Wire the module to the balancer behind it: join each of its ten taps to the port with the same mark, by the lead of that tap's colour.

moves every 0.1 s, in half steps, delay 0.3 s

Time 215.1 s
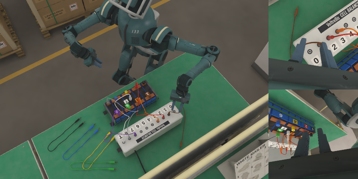C563 R433843467554584501501498600021e375833527 L552856388485589456402492517043e606823468

hold
L500500500500500500500
R500500500 L509506493506488502500
R498498504 L519514481516470505500
R496496506 L530522474525452512500
R496496506 L536528473531438518500
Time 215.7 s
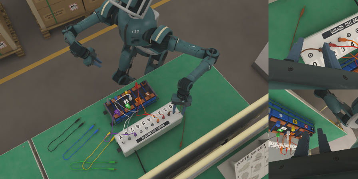C563 R433843467554584501501498600021e375833527 L554855385488590459401490508045e605822465

R495496508 L538532473530430522500
R493498508 L536536473528428524500
R493498508498502502500 L532536472528428528500
R495496508 L528534474526428530500
R495496508500500500500 L522534474522428532500
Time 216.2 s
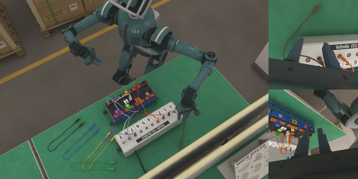C563 R432842469554584500502499600021e375833528 L563863378490597477414480453045e601821456

R495496508 L518534473518428533500
R493498508 L512534475515428537500
R493498508 L508534476513428539500
R495496508 L506536472511430541500
R495496508 L504540468509430543500
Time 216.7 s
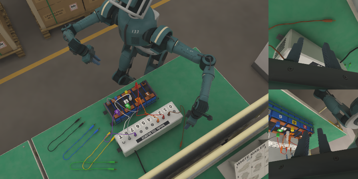C563 R430841471554584500502499600021e373832530 L569872371472595486471478407045e598821452

R493496508 L501542464505432544500
R493496510e500500504 L499544460501434546500e504510506
R493496510e495494510 L495544464493434546500e509512517
R493496510 L486536475485432541500
R493496512 L479536486484436531500
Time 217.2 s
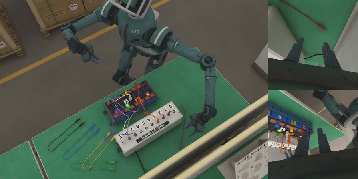C563 R429840473553585499502499600021e373832532 L570883362450580467542489410045e599822453

R493496510500500502500e493492514 L473542486484446521500
R494498506e493484512 L477542484489462511500
R496498504e493486514 L485532485494482504500
Re495490510 L495518490
L498506496498500500500
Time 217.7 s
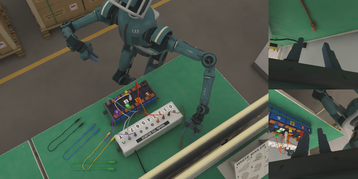C563 R427839476553585499502499600021e371830535 L566894356458559431585500448045e601824457

L500502500500500500500
hold
hold
hold
L494508496500510500495
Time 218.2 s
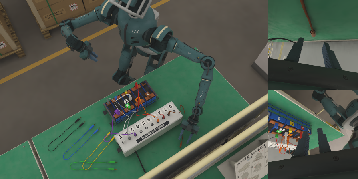C563 R427839476553585500502499600021e370828536 L564898354461557428588500452045e600826455

L491516491502518500500
L489516487500522500500
R500500500 L489516489500522500493
L493518491500518500500
L493520491500514500500
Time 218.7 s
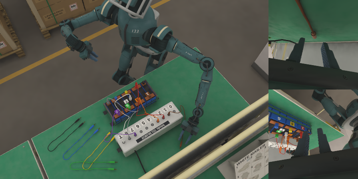C563 R427839476553585500502499600021e370828536 L563900353454558432583501444040e596825450

L494516494500508500500
L496510498500502500468
hold
L500504502500500500500
hold
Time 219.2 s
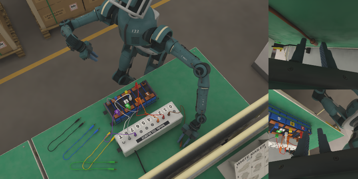C563 R427839476553585500502499600021e370828536 L561904350446557438575500434029e589823441

hold
hold
hold
hold
hold
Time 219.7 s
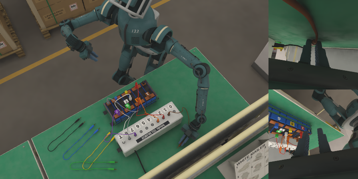C563 R427839476553585500502499600021e370828536 L561904351446557438575500434011e589823441

hold
hold
hold
hold
hold
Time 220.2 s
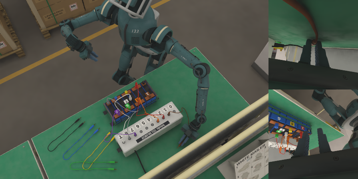C563 R427839476553585500502499600021e370828536 L561904351446557438575500434011e589823441

L500488500502502498500
L498470500502506498500
L492446499502512500500
L488430503504520500500
L485414507508532499500
L485402513512542497500
L486392521513546493500
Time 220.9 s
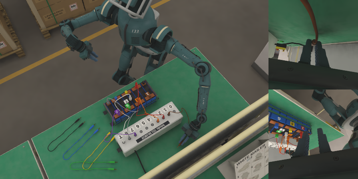C563 R427839476553585500502499600021e370828536 L560896351442558443570501429011e593823445

L490386527511544489500
L496386534507536488500
L499386538505528488500
L503388544503522486500
L501388548499518486500
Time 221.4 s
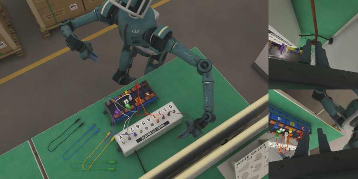C563 R427839476553585500502499600021e370828536 L556868356430566474540505408011e593821445

L496392552497514488500
L488394555495512488500
L477398563493512487500
L467406568493512487500
L451418571493512489500
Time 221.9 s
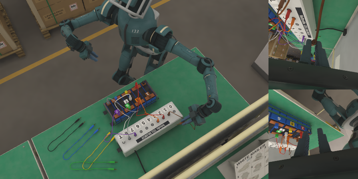C563 R427839476553585500502499600021e370828536 L557838369435575485525502403011e595821448

L436430576493512489500
L426450579493514487500
L420468580493516483500
L414490582495516480500
L412510582498518476500
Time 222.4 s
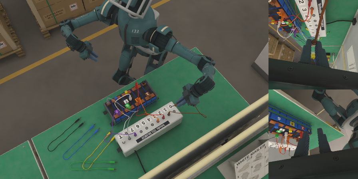C563 R427839476553585500502499600021e370828536 L545815388443581485515492401011e596820448

L418534580498520468500
L426556577499520460500
L437574572499520452500
L449586565500520444500
L468594558499518436500
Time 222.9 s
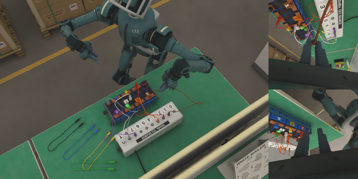C563 R427839476553585500502499600021e370828536 L523817409463592488497486401011e592814444

L484596553497516428500e418466442
L501596544495514423500e406466443
L512598533493512425500e399456453
L515598519494506443500e412460468
L507592509497502464500e423468478
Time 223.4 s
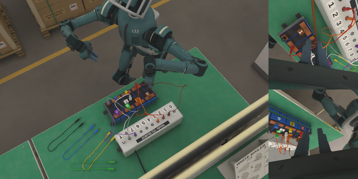C563 R427839476553585500502499600021e370828536 L513841425520597488475494404011e573804430

L488562493499502484500e439482486
L471530482
L477510486500500502500
hold
hold
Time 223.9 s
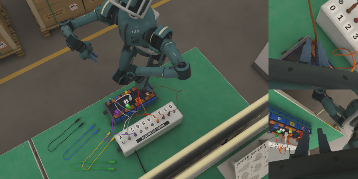C563 R427839476553585500502499600021e370828536 L514863427555582483469501405011e553797424

hold
hold
hold
hold
R498500500
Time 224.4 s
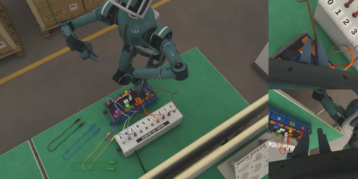C563 R427839476553585500502499600021e370828536 L512864426555582483469501405011e552797424

hold
hold
hold
hold
hold
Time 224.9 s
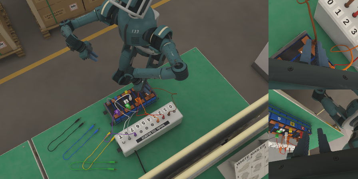C563 R426839476553585500502499600021e370828536 L512864426555582483469501405011e552797424

L498506502
L496512502
L498514502
L500512500
L500510500
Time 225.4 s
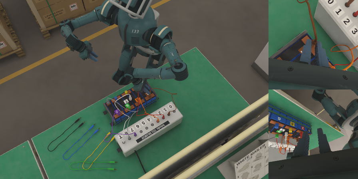C563 R426839476553585500502499600021e370828536 L511865426555582483469501405011e552797424

L500510500
hold
hold
hold
L500510500
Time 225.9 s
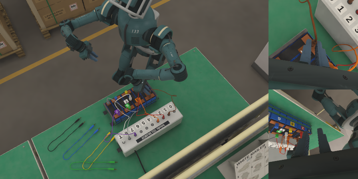C563 R426839476553585500502499600021e370828536 L511868426555582483469500405011e551798423

L500518500
L500524500
L500524500
L500528500
L500530500
L500528500
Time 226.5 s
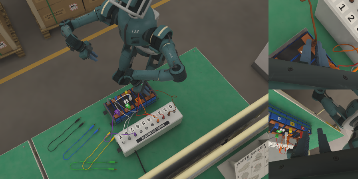C563 R426839476553585499502499600021e370828536 L511870426556581482469500405011e549800422

hold
hold
hold
L500514500
L502506500
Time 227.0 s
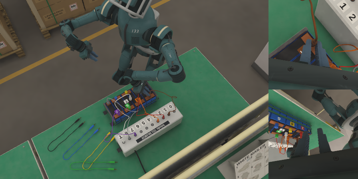C563 R426839477553585499502499600021e370829536 L511872427557580481469500405011e548800422

L502502500
L500498500
hold
hold
L500498500500500500510
hold
